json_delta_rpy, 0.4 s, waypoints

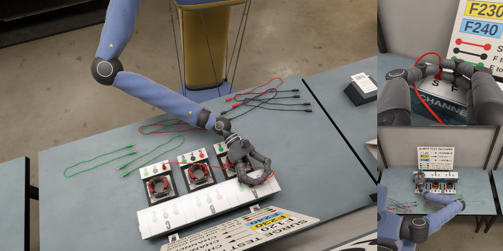R 952 25 119, 91 41 -10, 41 -91 9, 2, tips 0 -14 159, 15 9 159, -15 11 161. Base. Camera 1130 -240 992, -46 2 -89, 14 99 -5

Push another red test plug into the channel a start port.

{"arm": {"position": {"x": -0.7, "y": 0.2, "z": -3.7}, "rotation": {"roll": -0.2, "pitch": 0.0, "yaw": 0.0}, "grip": 0.04, "thumb": {"thumb_x": 0.0, "thumb_y": -5.0, "thumb_z": -1.0}, "index": {"index_x": 0.0, "index_y": 8.0, "index_z": 0.0}, "middle": {"middle_x": 0.0, "middle_y": 6.0, "middle_z": -1.0}}}
